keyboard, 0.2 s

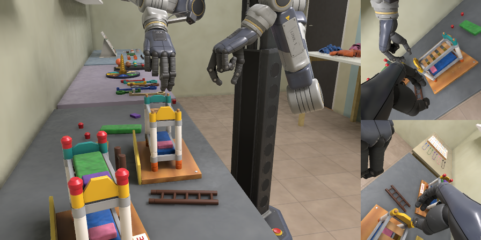R -41 167 793, -4 100 -4, 23 -3 -97, 19, tips 15 30 124, 24 63 125, 6 64 126, -10 40 66, -21 39 59. L 122 164 834, 0 100 0, 99 0 12, 25, tips 15 -27 124, 23 -67 126, 7 -67 125, -10 -40 66, -21 -39 59. Base. Camera 426, 0 32 95, 100 1 0

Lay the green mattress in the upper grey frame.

R> r5
